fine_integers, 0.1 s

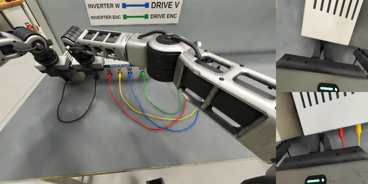R 578 98 52, 34 -4 -94, -11 -99 0, 12. L 593 231 53, 33 -3 -94, -11 -99 -1, 12. Base. Head -11 46. Camera 116 -16 388, 68 -13 -72, -19 -98 0
57776,9758,5244,30701,-1721,5337,1239,59263,23131,5289,30791,-1705,5280,1242,0,0,0,-1912,8017

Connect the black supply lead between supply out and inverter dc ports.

58960,9624,5139,30712,-1708,5525,0,60440,23005,5382,30725,-1710,5563,0,0,0,0,-1907,8015
